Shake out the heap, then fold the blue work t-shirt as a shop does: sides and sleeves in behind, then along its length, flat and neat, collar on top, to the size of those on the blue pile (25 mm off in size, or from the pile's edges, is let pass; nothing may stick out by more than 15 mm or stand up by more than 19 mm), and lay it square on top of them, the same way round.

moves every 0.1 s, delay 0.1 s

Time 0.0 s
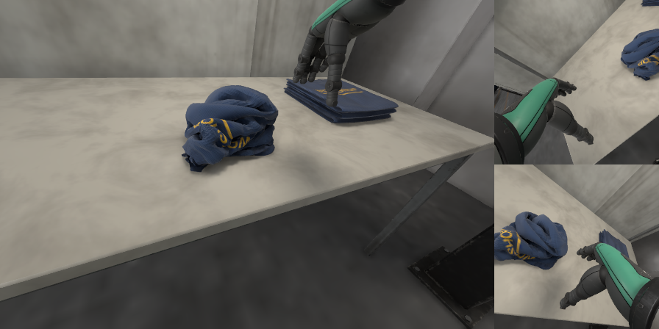C538 R532521337500600500477500597096t515488623i521606624m504606625r487607622l472604602e603519280 L428484285500600500523501403096t515512623i521394624m504394625r487393622l472396602e391496218 E486513

hold
R500498499 L500498499
R500493499e498498501 L500494498e500498503
R500487498501500500500e497495500 L501488497501500500500e501494505
R501482498e497490498 L501483497e501489504
R501481497e497485497 L501480497e502484501
R501477499e496481496 L500477498e503480500
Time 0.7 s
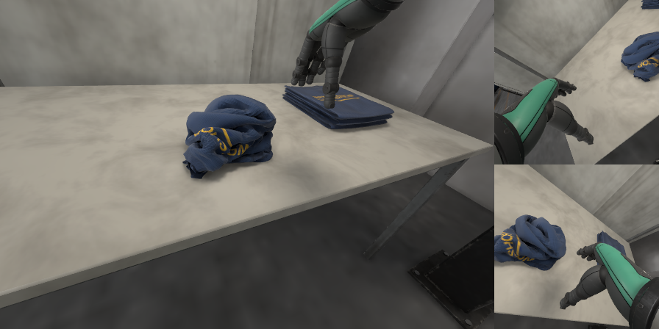C537 R532522339500600501477499597096t515488623i521606624m504606625r487607622l472604602e601521283 L428485287500600501523501403096t515512623i521394624m504394625r487393622l472396602e391499222 E486513

R500474499e495479496 L500474498e504478501
R500471499e494477496 L500472499e505476501
R500475499501500500500e496477494 L501475500501500501500e504477499
R500477500e497478494 L500477500e503478497
R500479500e498478493 L500479500e502479496
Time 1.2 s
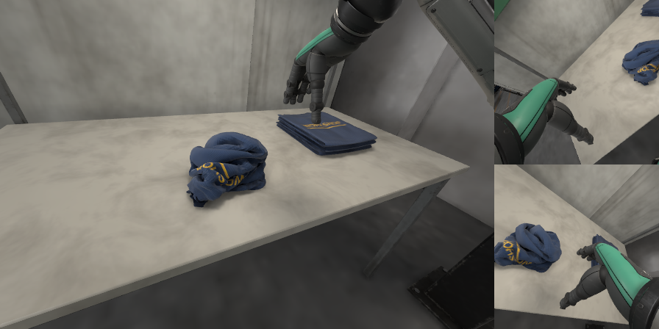C532 R529525346500600501476499597096t515488623i521606624m504606625r487607622l472604602e596527289 L425488293499600502524502403096t515512623i521394624m504394625r487393622l472396602e392504229 E486513

R500479500e498477493 L500479500e502477495
R500477499e497475493 L500477500e503476495
R500477500e497476493 L500477499e503476496
R500477500e497476494 L500477499e503477496
R500479500e497477494 L500479500e503478496
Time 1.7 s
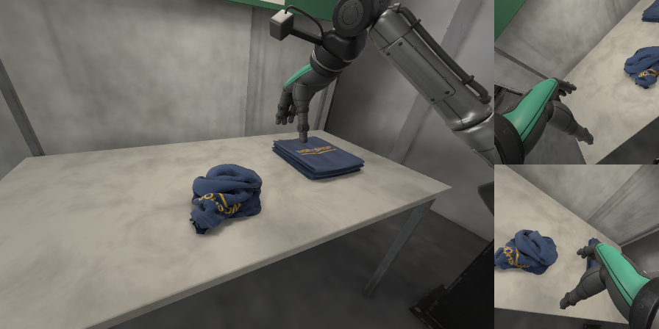C528 R527531355499600502475498597096t515488623i521606624m504606625r487607622l472604602e593532295 L423494301499600502525502403096t515512623i521394624m504394625r487393622l472396602e391510235 E486513

R500480500e497478494 L500479501e503478496
R500478500e497477494 L500478501e503477497
R500476500e497475494 L500476500e504476496
R500477500e496477495 L500478499e504478498
R500480500e496479495 L500479500e503479498
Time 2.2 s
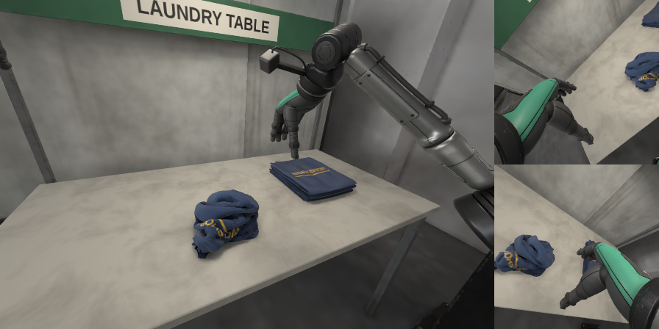C524 R524535362499600502475498597096t515488623i521606624m504606625r487607622l472604602e589536299 L421498308499600502525502403096t515512623i521394624m504394625r487393622l472396602e391514240 E486513

R500478500e496477495 L500478501e504478497
R500479500e497478495 L500479501e504479498
R500480500e496480496 L500480500e504480498
R500481500500500500500e496481496 L500481500e503481499
R500479500499500500500e495479496 L500478501500500500500e504479499
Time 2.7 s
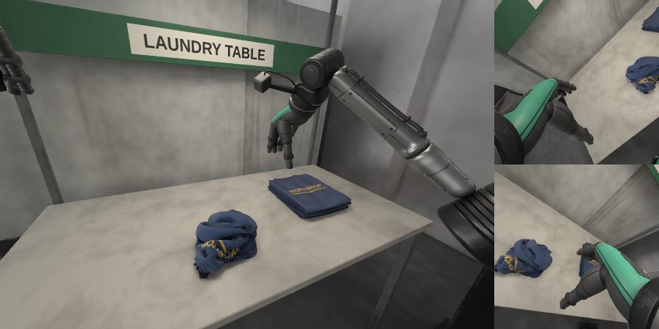C521 R522538368499600502475498597096t515488623i521606624m504606625r487607622l472604602e586539303 L419501314499600502525502403096t515512623i521394624m504394625r487393622l472396602e392517245 E486513

R500477500e496477496 L500477501e504478499
R500478500e496478496 L500478500e504479499
R500481500e496480496 L499481500e503481499
R500479501e496479496 L500479501499500500500e504479500
R500477501e495478497 L500477501e505477501
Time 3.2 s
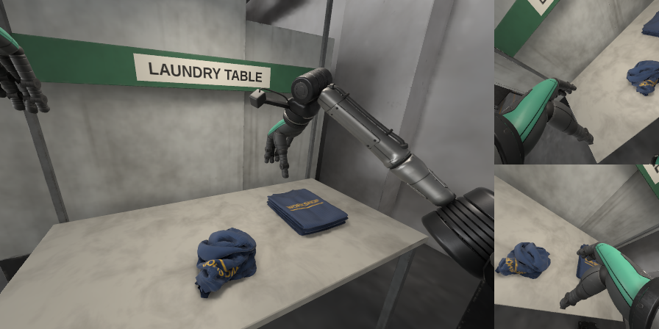C518 R521541374499600501475499597096t515488623i521606624m504606625r487607622l472604602e582541307 L418504320499600502525502403096t515512623i521394624m504394625r487393622l472396602e392520249 E486513

R500477501e494478497 L500476501e505478501
R500478500e495479497 L500478501e504480501
R500481500e496481497 L500480501e503482501
R499484500500500500500e496484497 L500484500e501485500
R500489501 L499489500e501491501
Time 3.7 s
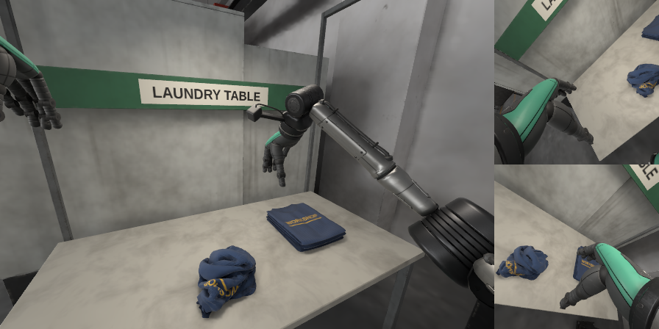C516 R519544379499600501475499597096t515488623i521606624m504606625r487607622l472604602e579545310 L416506325499600501525501403096t515512623i521394624m504394625r487393622l472396602e393523254 E486513

R500494501 L499494501e503497505
Re497501501
hold
hold
hold
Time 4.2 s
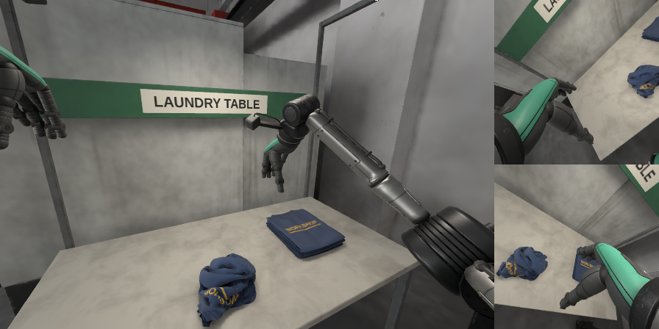C515 R519546381499600501475499597096t515488623i521606624m504606625r487607622l472604602e577548311 L416509327499600501526501403096t515512623i521394624m504394625r487393622l472396602e393526257 E486513

hold
hold
B500495506
B502483520
B504468538
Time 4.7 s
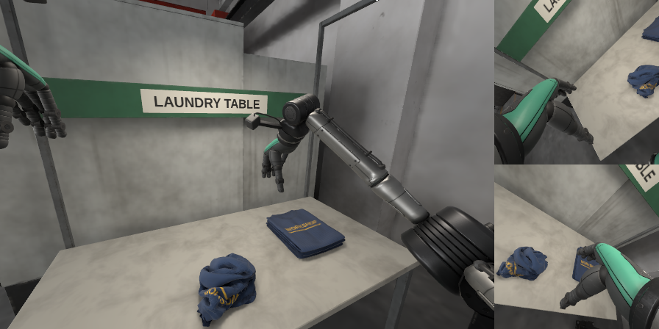C515 R519546381500600501475499597096t515488623i521606624m504606625r487607622l472604602e577547311 L416509327499600501525501403096t515512623i521394624m504394625r487393622l472396602e394526257 E486513

B506457552
B506454555
B506460549
R499499500499500500500 B504473533
R493498499
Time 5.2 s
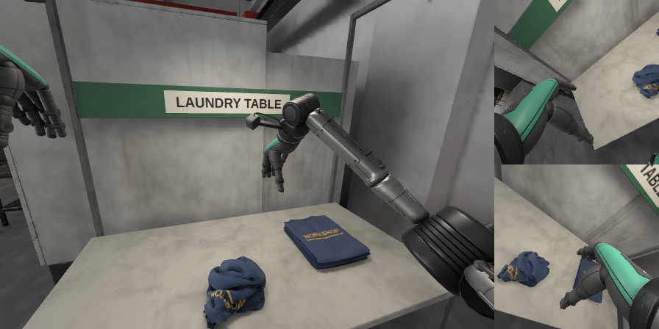C515 R519546381499600501475499597096t515488623i521606624m504606625r487607622l472604602e575547311 L416508327499600501525501403096t515512623i521394624m504394625r487393622l472396602e391526257 E486513

hold
hold
hold
L505498500500500500500
hold
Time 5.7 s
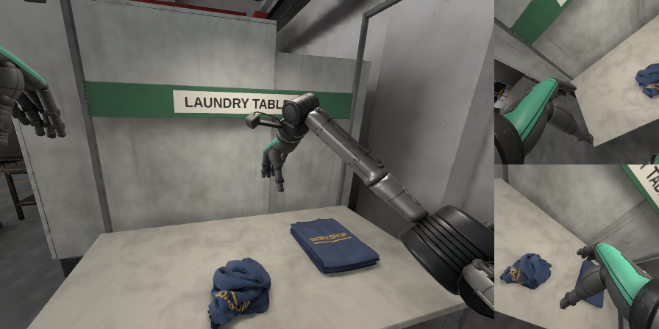C515 R519546381500600500475500597096t515488623i521606624m504606625r487607622l472604602e578547311 L416509327500600501526501403096t515512623i521394624m504394625r487393622l472396602e395526257 E486513

hold
hold
hold
hold
hold
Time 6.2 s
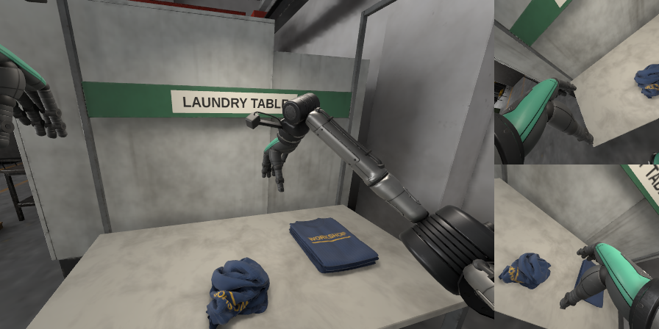C515 R519546381499600500475500597096t515488623i521606624m504606625r487607622l472604602e577547311 L416509327500600501526501403096t515512623i521394624m504394625r487393622l472396602e394526257 E486513

E500512
E499539
E498573
E497602
E497615
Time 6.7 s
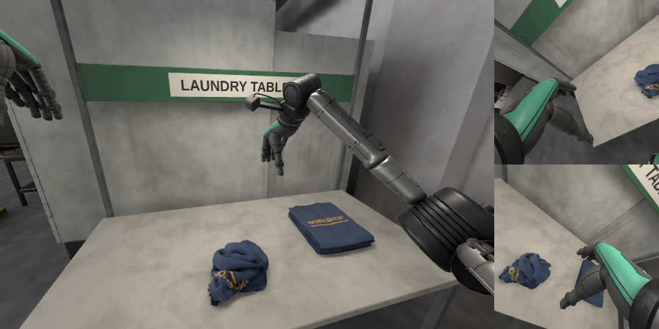C521 R519543381499600500475500597096t515488623i521606624m504606625r487607622l472604602e576544311 L416506327500600501526501403096t515512623i521394624m504394625r487393622l472396602e393523257 E486519

E497606
E498578
hold
hold
hold
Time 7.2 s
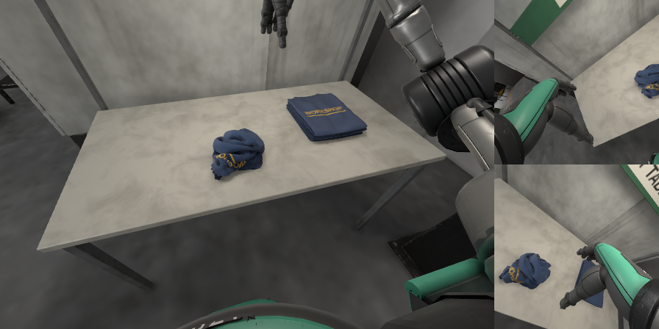C549 R517532385500600500473500596096t515488623i521606624m504606625r487607622l472604602e575534316 L414495330500600501527501404096t515512623i521394624m504394625r487393622l472396602e393512259 E485547

hold
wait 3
B502500500
B509500500
B517500500
B525500500
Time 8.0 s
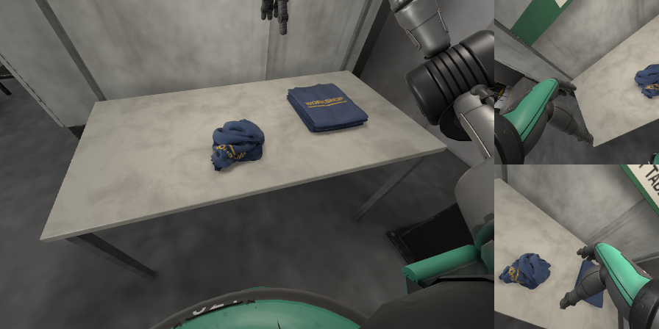C550 R517532385499600500473500596096t515488623i521606624m504606625r487607622l472604602e575533317 L414494330499600501527501404096t515512623i521394624m504394625r487393622l472396602e393512260 E485548

B531500499
L499502505 B535500499
B536500500
B533500500
B528500500
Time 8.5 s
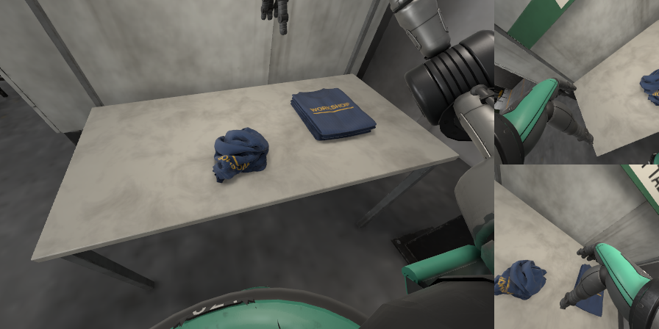C550 R517532385500600500473500596096t515488623i521606624m504606625r487607622l472604602e575533315 L414495330500600500527501404096t515512623i521394624m504394625r487393622l472396602e393512259 E485548

B521500500
B513500500
hold
hold
hold
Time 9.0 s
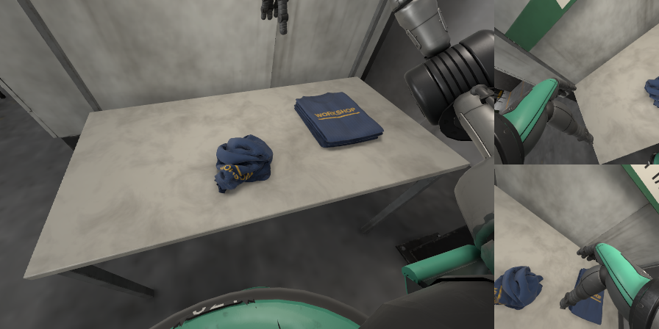C550 R517532385500600499473500596096t515488623i521606624m504606625r487607622l472604602e575533315 L414495330500600500527500404096t515512623i521394624m504394625r487393622l472396602e393512259 E485548

hold
hold
hold
L507521503500501499500t500496501i500504501m500504500r500505500l500503502e491508492
L516541503501501498500t500490501i500510501m500510500r500510500l500507504e483514483
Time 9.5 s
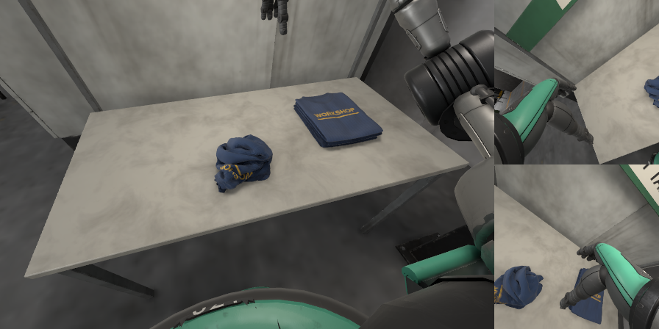C550 R517532385500600500473500596096t515488623i521606624m504606625r487607622l472604602e575533316 L414495330500600501527501404096t515512623i521394624m504394625r487393622l472396602e393512259 E485548

L520554503501501497500t500489503i500506502m500505500r500506500l500505503e481520481
L520553503501502496500t500498500i500501500m500501500r500501500l500501500
L520554505501502496500t500499500i500502500m500503500r500502500l500502501
L520554506501502496500t500488501i500507501m500505500r500503500
L520554506501501497500t500501499i500494498m500502500r500502500
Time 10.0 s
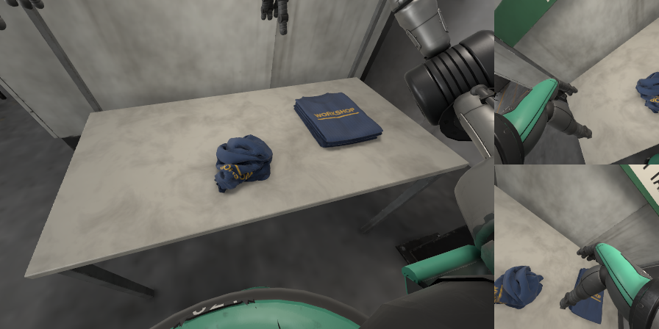C550 R517532385500600500473500596096t515488623i521606624m504606625r487607622l472604602e575533316 L423518332504600503524502403086t515503625i521404627m504401625r488401622l472403606e386522253 E485548

L520553505501501497500t500502499i500493498m500501500r500501500
R500499499 L521553504501502497500
L520553504501502496500i500496498
L520553505501502496500i500496498
L520553505501502497500
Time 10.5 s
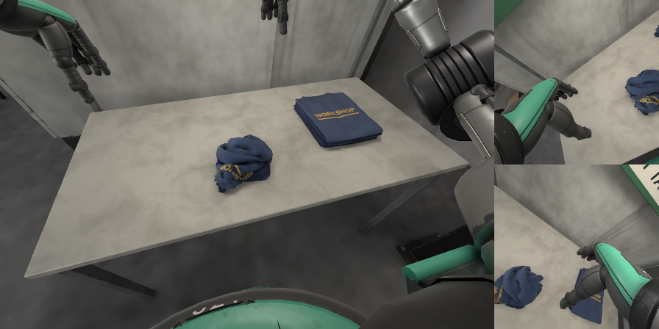C550 R517532385499600500473500596096t515488623i521606624m504606625r487607622l472604602e575533316 L433546335509599504522502402083t515502624i521405627m504404625r488403622l472403606e383535250 E485548

L520553505501502497500t500494501i500494498m500502500
L520553505501501497500t500481501i500501500m500505500
L520553505501501497500t500501500i501496498m500499500
L520553505501501497500i501495498m500498500
L519553505502502497500
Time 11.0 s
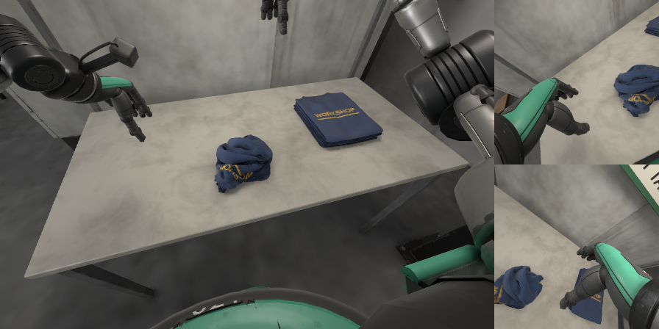C550 R516532385500600500473500596096t515488623i521606624m504606625r487607622l472604602e575533316 L444572338515599505519502402069t515492626i520408628m504407625r488403622l472403606e385546250 E485548

L520553505502502497500e507521501
L519553505501501497500i500495498e508521502
L520553505501501497500e510522503
L520554505501501497500t500491501i500496499m500502500e512524503
L520553505502502497500t501480501i500501500m500505500
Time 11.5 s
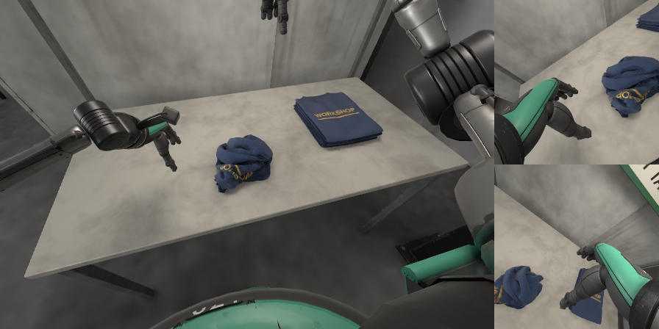C550 R517532385500600500473500596096t515488623i521606624m504606625r487607622l472604602e575533316 L454599341520598507517503401082t515502625i521405627m504404625r488403622l472403606e389558251 E485548

L519553505502502497500t501475500i500506501m500507500
L518550504502501497500t500509499i500493498m500498500
L512532502i500491497m500495500
L505513501501500499500
L500500501
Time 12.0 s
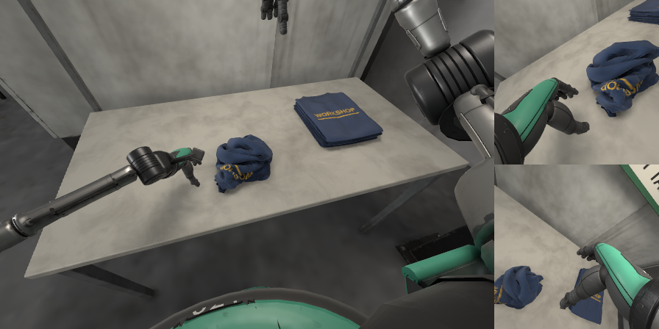C550 R516532385500600500473500596096t515488623i521606624m504606625r487607622l472604602e575533316 L463623344525597508514504401075t515496625i521405627m504406625r488403622l472403606e396569252 E485548

hold
hold
Lt500498500i500493498m500501500
L502501501t500493501i500495499m500502500
L513511505499500503500t500496501m500501500r500499500l500499499
L525522510498500506500t500503500m500497500r500497500l500498499e526510522
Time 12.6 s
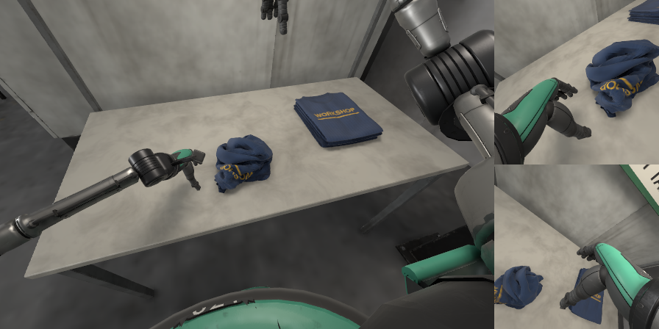C550 R517532385500600500473500596096t515488623i521606624m504606625r487607622l472604602e575533316 L463624344525596509514505401081t515500625i520402627m504405625r488403622l472403606e396570252 E485548

L533529514497501507500t500509499m500495500r500496500l500496498e535512528
L532529514498501507500i500500499m500495500e537511525
L523525509499500505500e528510516
L513520504
L506517501
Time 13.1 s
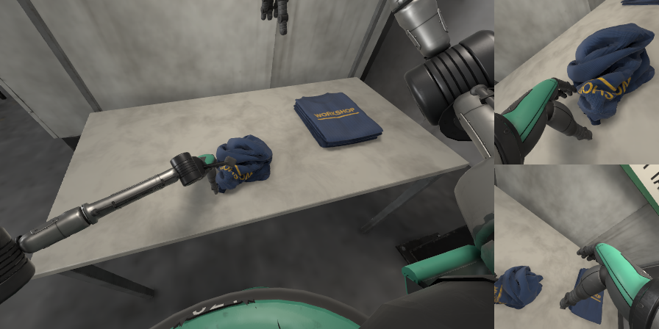C550 R516532385499600500473500596096t515488623i521606624m504606625r487607622l472604602e575533316 L476637350515599505513503401090t515506624i521401626m504400625r488399622l472401605e411575263 E485548

L505515501
L503510500
hold
L501500500
hold
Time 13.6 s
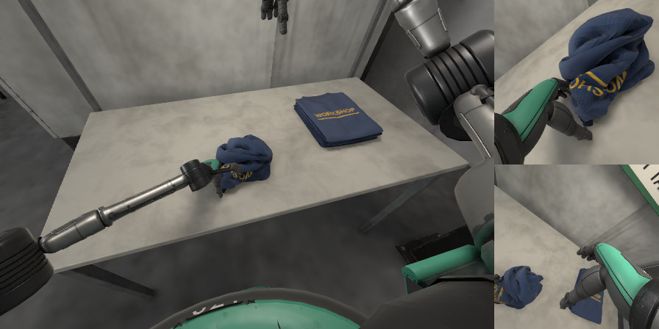C550 R516532385500600500473500596096t515488623i521606624m504606625r487607622l472604602e575533316 L478643350515599505514503401091t515506624i521400625m504400625r488399622l472401605e415577263 E485548

Li501500501
hold
hold
L500500500i500501500
L500502500
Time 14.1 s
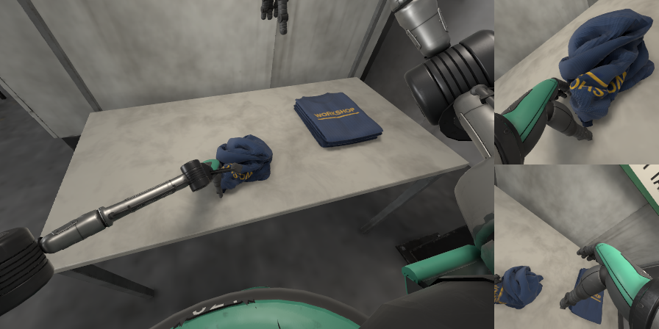C550 R516532385500600500473500596096t515488623i521606624m504606625r487607622l472604602e575533316 L478643350515599505514503401092t515506624i521400626m504400625r488399622l472401605e415577263 E485548

L500504500
L501505500i500500499
L501505500
L501506500
L500500500
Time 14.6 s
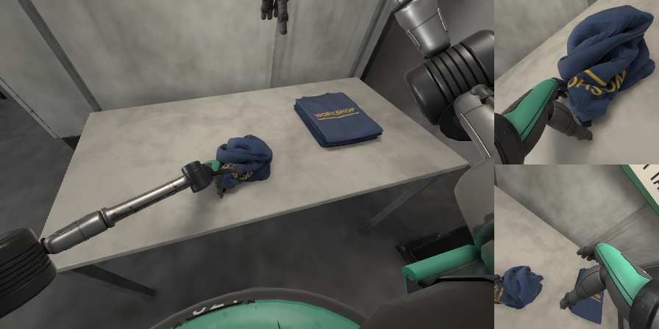C550 R516532385500600500473500596096t515488623i521606624m504606625r487607622l472604602e575533316 L478644351515599506514504401091t515506624i521400625m504400625r488399622l472401605e416578264 E485548

L500499499
hold
hold
Li500500501
hold
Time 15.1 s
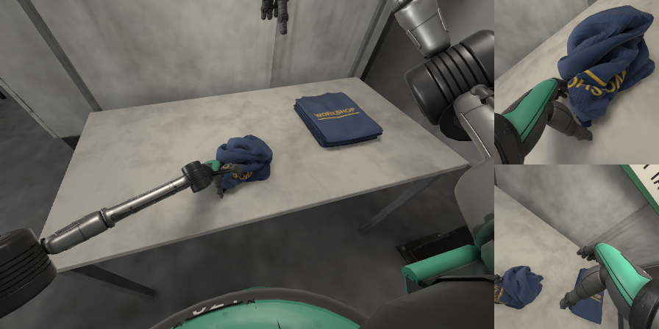C550 R517532385500600500473500596096t515488623i521606624m504606625r487607622l472604602e575533316 L478644350515599505514503401092t515507624i521400625m504400625r488399622l472401605e416578263 E485548

hold
hold
Lt500497500i500502500m500503500r500503500l500503501
Lt500495500i500504500m500505500r500505500l500505502
Lt500495500i500504500m500505500r500505500l500505502
Lt500495500i500504500m500505500r500505500l500506502
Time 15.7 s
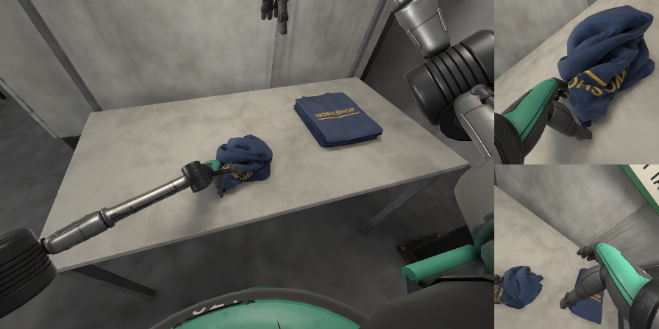C550 R517532385500600500473500596096t515488623i521606624m504606625r487607622l472604602e575533316 L478644351515599505514503401087t515504624i521402626m504402625r488402622l473406607e416578263 E485548

Lt500495500i500504500m500505500r500505500l500506501
Lt500495500i500504500m500505500r500505500l499503500
Lt500495500i500504500m500505500r500505500l499500499
L500501499t500495500i500504500m500505500r500505500l499497498
Lt500495500i500504500m500505500r500505500l499497498
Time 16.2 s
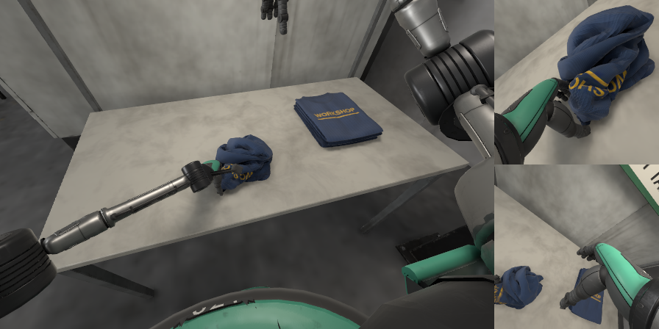C550 R516532385500600500473500596096t515488623i521606624m504606625r487607622l472604602e575533316 L478644351515599505514503401073t515496624i521408626m504409625r488410622l473417611e416578263 E485548

Lt500495500i500504500m500505500r500505500l499497498
Lt500495500i500504500m500505500r500505500l499492498
Lt500495500i500504500m500505500r500505500
Lt500495500i500504500m500505500r500505500
Lt500495500i500504500m500505501r500505500
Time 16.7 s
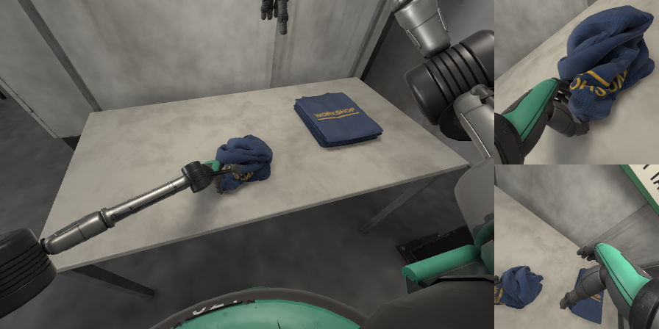C550 R516532385500600500473500596096t515488623i521606624m504606625r487607622l472604602e575533316 L478644350515599505514503401061t515490624i521414626m504415625r488418622l473412610e415578263 E485548

Li500504500m500505501r500505500
Lt500496500i500504500m500505500r500505500
Lt500496500i500505500m500505500r500505500
Lt500496500i500505500m500505500r500505500
Lt500496500i500505500m500505500r500505500
